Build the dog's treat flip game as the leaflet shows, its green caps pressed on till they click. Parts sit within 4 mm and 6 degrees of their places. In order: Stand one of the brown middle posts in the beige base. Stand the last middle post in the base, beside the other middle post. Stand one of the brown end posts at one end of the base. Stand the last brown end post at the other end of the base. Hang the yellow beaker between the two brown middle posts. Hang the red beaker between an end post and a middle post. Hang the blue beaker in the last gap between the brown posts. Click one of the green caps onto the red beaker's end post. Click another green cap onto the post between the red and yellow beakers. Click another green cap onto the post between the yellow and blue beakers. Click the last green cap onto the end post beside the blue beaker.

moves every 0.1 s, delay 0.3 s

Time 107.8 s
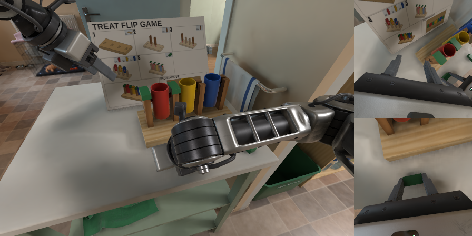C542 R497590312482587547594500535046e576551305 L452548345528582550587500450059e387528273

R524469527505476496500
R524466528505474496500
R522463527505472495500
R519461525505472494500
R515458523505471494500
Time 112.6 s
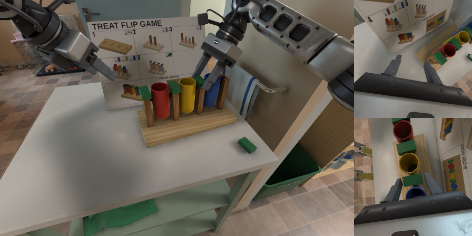C542 R517559356453587482465500594058e579532307 L452547345528582550587500450059e387528273

R505487500500501500500 L522496488501515494500
R507482499501503500500 L534494482501521492503e501502501
R512478493501508500500 L545494479501524492500
R518478485501514500500 L552496478502524492504
R525480477502521501500e548495476 L557499480502522492500
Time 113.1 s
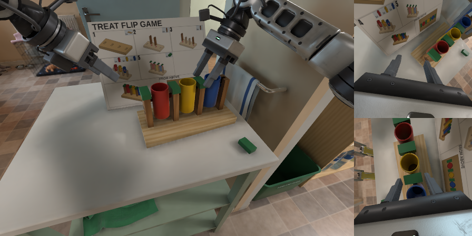C542 R518556356453587483465500594058e579530307 L457546342538580546580497440059e386529273

R529482472502527502500e554497467 L558501482502519493505
R532487470502530502500 L559504483502515494500
R534493472501531502500 L559508485502512494500
R536496475500531503500 L559510487502510495500
R537502477500530503500 L558513488502508497503
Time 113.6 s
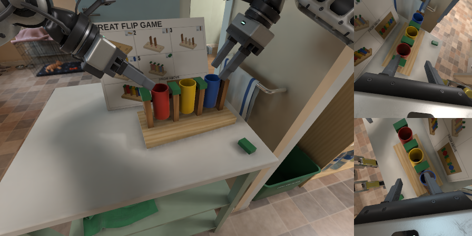C542 R528545347450587501496496600058e599527296 L485545332565571527548490413064e393533280

R538507481500530503500 L557516489502505497500
R539511484499530504500 L555519490502503498500
R540515487499529504500 L552523492503501499500
R541517489499529503500 L550528493503499500500
R540515492499528502500 L545534494503496500500
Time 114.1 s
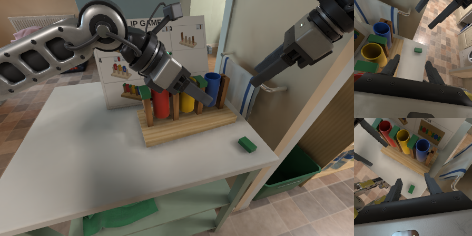C542 R548544334455584531551496586058e620528272 L517550325574565517531490405067e411537293

R538510494500526502500 L539538496503492501500
R533502496500522501500 L529541498503490503500
R527493497500517500500 L520540499503489504500
R517489498500510499500 L510532500502491503500
R509489498500505499500 L504520500501494502500e509508498
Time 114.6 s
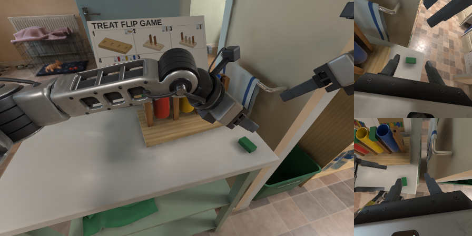C542 R570551328472582550588501548058e629530248 L543566321573564524535495406067e432542299

R504493499 L501510501501497501500e504502499
R501498500500501500500 L500504500
hold
hold
hold
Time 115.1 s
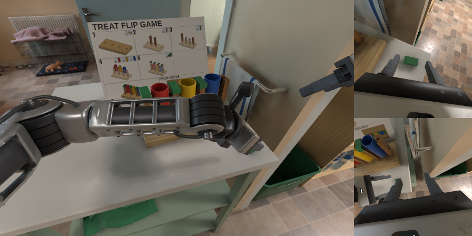C542 R578548327482582555595500531058e629529244 L549581321566567535547500412067e441549299

L503506502
R500500500 L506513504
L508519505
L508520505500499500500
L507517504
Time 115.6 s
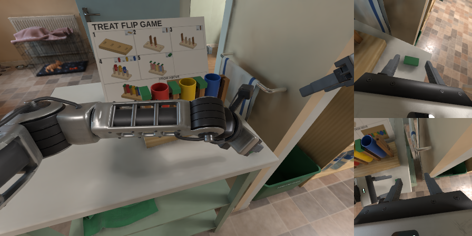C542 R578548327482582555595500531058e629529244 L549583321565567535547500412067e441550298

L505510503
L502505502
hold
hold
L500500499500500500468
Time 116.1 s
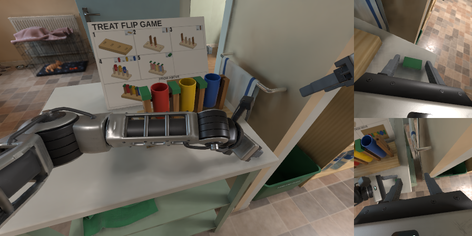C542 R578548327482582555595500531058e629529244 L553592323565567536548500412067e445554297

hold
L500500500
hold
hold
hold
L500497500
